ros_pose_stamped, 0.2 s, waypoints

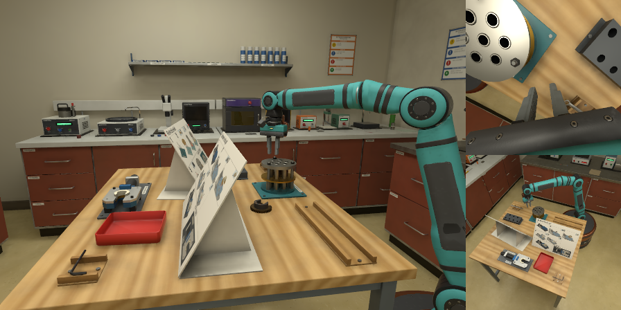R 497 -574 987, -1 1 -100, 76 -65 -2, 24. Base. Camera 869 603 1262, -16 -96 -23, -99 16 0
pose: {position: {x: 0.4974, y: -0.5743, z: 0.9869}, orientation: {x: -0.909, y: -0.416, z: 0.002, w: 0.009}}
gripper: {position: 0.0241}
base: {forward: 0.0000, left: 0.0000, turn_left: 0.000}

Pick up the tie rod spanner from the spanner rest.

pose: {position: {x: 0.4923, y: -0.5992, z: 0.9803}, orientation: {x: -0.774, y: -0.633, z: 0.000, w: 0.011}}
